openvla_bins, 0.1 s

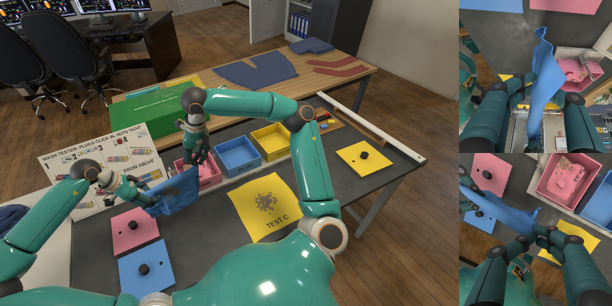R -109 27 764, -8 68 73, 58 -56 59, 0, tips 0 -7 144, 12 6 145, -12 7 146. L -254 150 781, 52 43 74, -43 -62 66, 0, tips 0 7 144, 12 -6 146, -12 -5 146. Base. Camera 850, -9 -70 -71

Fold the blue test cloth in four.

129 129 131 127 130 130 0 128 128 128 128 128 128 128 128 128 127 124 125 125 124 133 0 128 128 128 128 128 128 128 128 128 128 128 128
